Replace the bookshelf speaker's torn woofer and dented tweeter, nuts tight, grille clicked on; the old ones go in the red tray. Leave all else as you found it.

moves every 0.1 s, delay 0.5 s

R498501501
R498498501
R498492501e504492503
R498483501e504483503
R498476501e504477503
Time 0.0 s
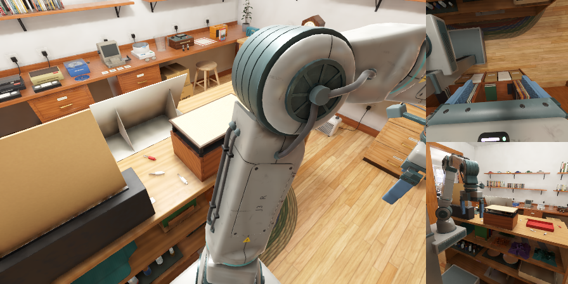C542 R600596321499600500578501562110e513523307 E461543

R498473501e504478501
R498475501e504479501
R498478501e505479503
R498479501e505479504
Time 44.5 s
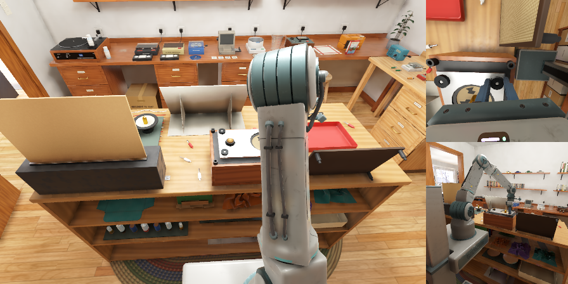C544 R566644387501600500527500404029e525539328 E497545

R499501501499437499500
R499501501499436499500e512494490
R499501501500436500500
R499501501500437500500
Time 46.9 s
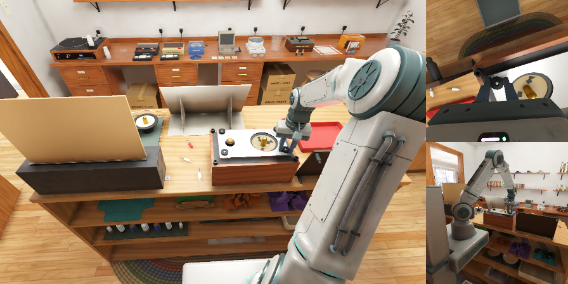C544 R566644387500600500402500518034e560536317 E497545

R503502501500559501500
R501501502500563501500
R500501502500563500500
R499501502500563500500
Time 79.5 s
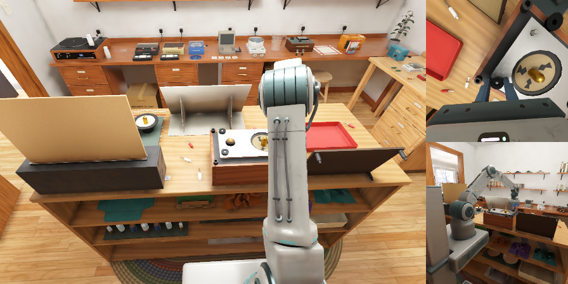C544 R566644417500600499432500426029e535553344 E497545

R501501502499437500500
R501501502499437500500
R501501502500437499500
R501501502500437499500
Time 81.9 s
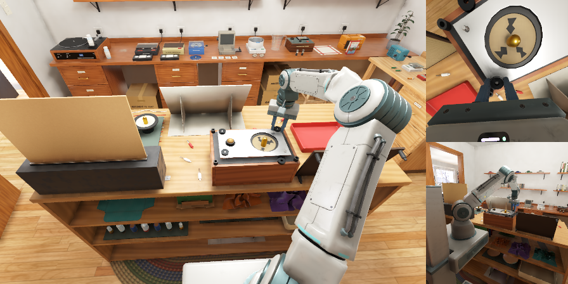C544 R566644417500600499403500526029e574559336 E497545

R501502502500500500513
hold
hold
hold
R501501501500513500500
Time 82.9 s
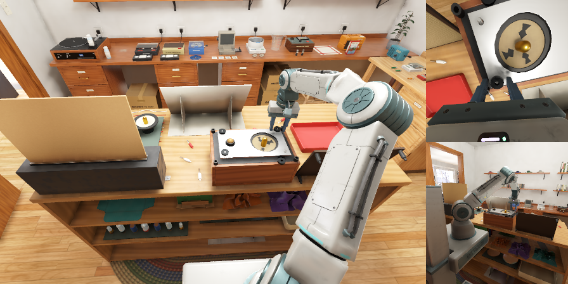C544 R566644417500600499401500511042e575560336 E497545

R501501501500563501500
R501502502500563501500e487490496
R501502502500563500500
R501502502500563500500
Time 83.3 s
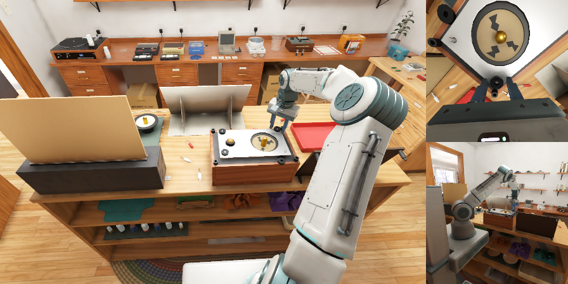C544 R566644417500600499427501568042e570557336 E497545

R500501502500563500500
R501502501500563501500
R501502501500563501500
R501501501500563500500
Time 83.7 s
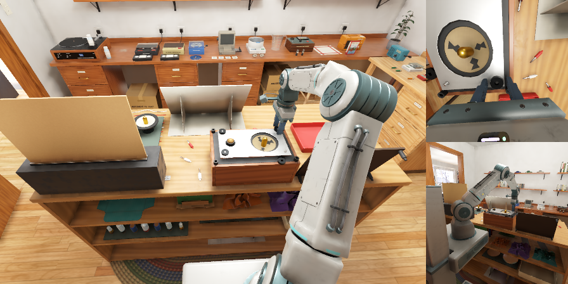C544 R566644417500600500504500600042e564554337 E497545

R501501501499562500500
R501501502500562500500
R501502502500563501500
R501502501500563501500
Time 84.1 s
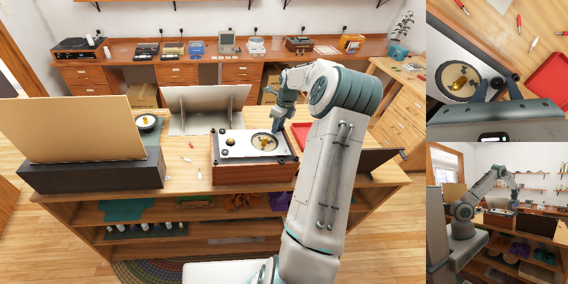C544 R566644417500600500579500561042e557552338 E497545

R501502501500563501500
R501502502500563500500
R501502502500563500500
R501502501500563500500
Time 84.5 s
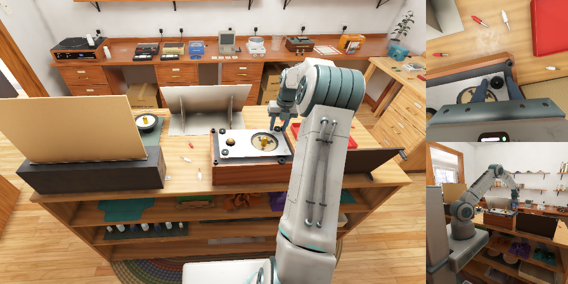C544 R566643417500600499598500479042e550551340 E497545

R501502501500563500500e487496498
R501501501500563500500
R502501502500562500500
R501502502500562500500
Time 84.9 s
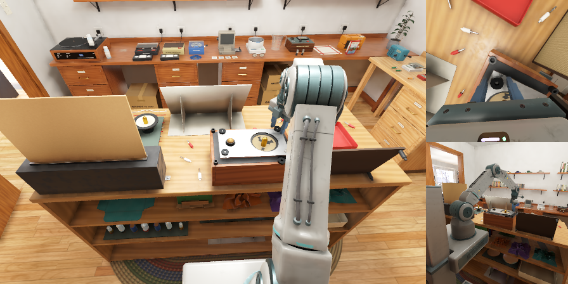C544 R566643417500600500547500412042e544552341 E497545

R501503502500563500500
R501502501501563500500
R501501501501563500500
R501502501501563500500
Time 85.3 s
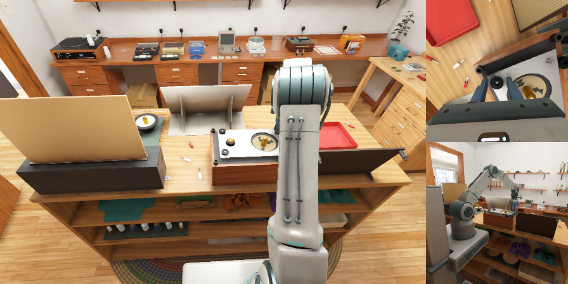C544 R566643417500600499463499407042e538552343 E497545

R501502502500550500500
R501502502500527500500
hold
hold
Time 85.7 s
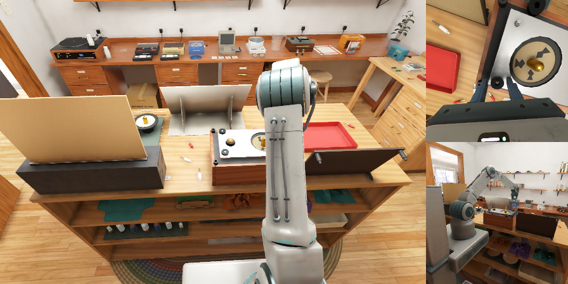C544 R566644417500600499405500468042e531555345 E497545

hold
R501502502500500500460
R501501501500500501460
R501501501500500501464
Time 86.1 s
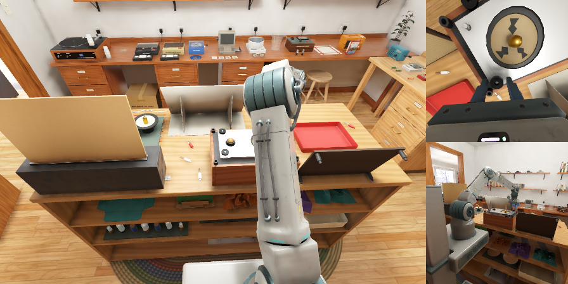C544 R566643417500600500406501533042e526557346 E497545

hold
R501502501500496500500
R501502501499476500500
R501501501499453500500
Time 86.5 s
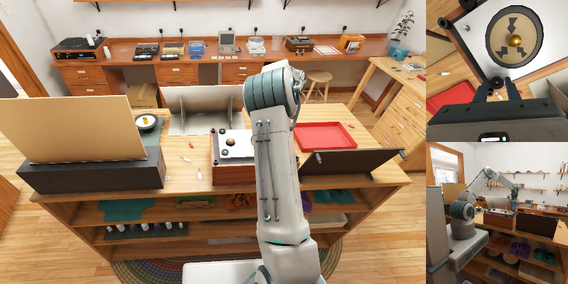C544 R565644417500600500406500534029e526557346 E497545

R501501501499440500500
R502501501500437500500
R502501501500437500500
R502501501499437499500
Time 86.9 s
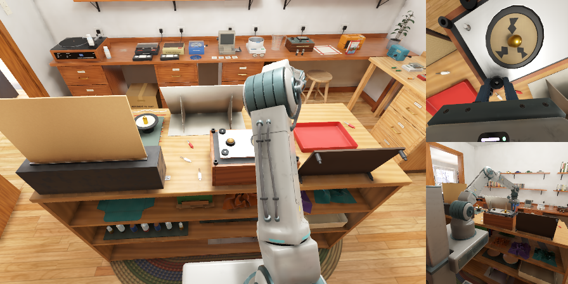C544 R566644417500600500405500530028e526556346 E497545

R502501501499437499500
R502501502500437500500
R502501502500437500500
R502501502500437500500
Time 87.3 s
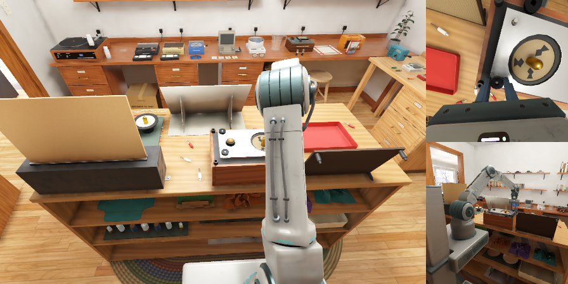C544 R566644417500600500412500452028e532554345 E497545

R502501502500437500500
R502501502500437500500
R502501502500437499500
R502501502500437499500
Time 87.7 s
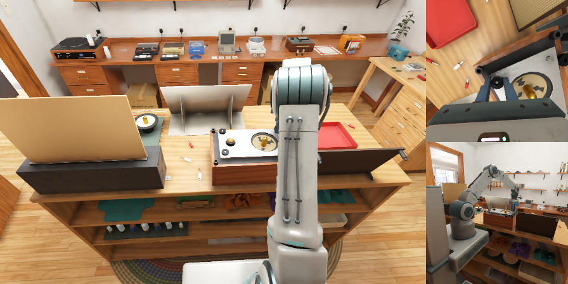C544 R566643417500600499480499402028e538552343 E497545

R502501502500437500500
R502501502500437500500
R502501502500437499500
R502501502500437499500
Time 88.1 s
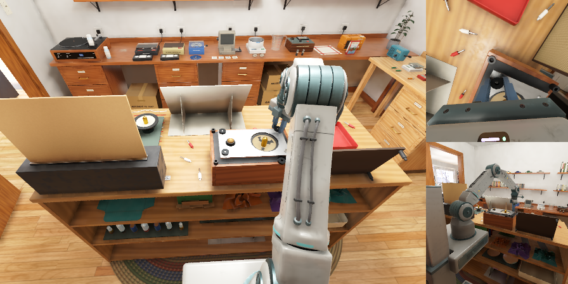C544 R566643417500600499562500422028e545552341 E497545

R501501502500437499500
R501500502500437499500
R501500502500437499500
R502500502500437499500e519499491
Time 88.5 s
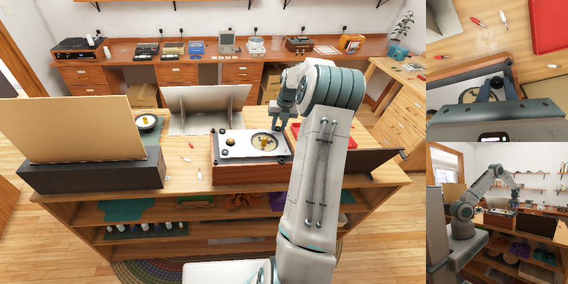C544 R566643417500600500600500497028e551551339 E497545

R502500502500437499500
R501500502500437500500
R501500502501437500500
R501500502501437500500
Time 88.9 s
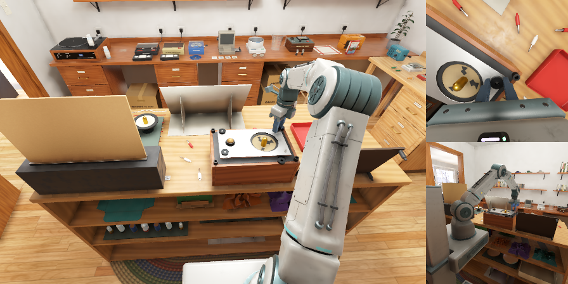C544 R566643417500600499567501574028e557552338 E497545

R501500502500437500500
R501500502500437500500
R501500502500437500500
R501501502500441500500
